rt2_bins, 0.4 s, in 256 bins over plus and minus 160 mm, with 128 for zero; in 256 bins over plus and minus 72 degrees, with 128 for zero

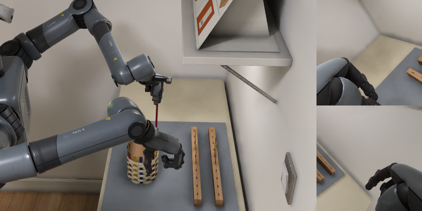R 517 -372 305, 0 0 -100, 100 0 0, 45, tips 17 5 123, 27 88 125, 6 44 74, -13 40 67. L 570 81 233, 4 3 -100, -40 -91 -4, 0, tips 16 -41 123, 24 -51 124, 6 -44 64, -13 -42 57. Base. Camera 332 -1339 1134, 14 83 -54, 99 -17 0

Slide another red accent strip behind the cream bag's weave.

0 128 128 128 128 128 128 136 128 128 128 128 128 128 128 128 128 128 128 128 124 126 118 128 128 128 254 128 128 128 128 128 128 128 128 128 128 128 128 128 128 128
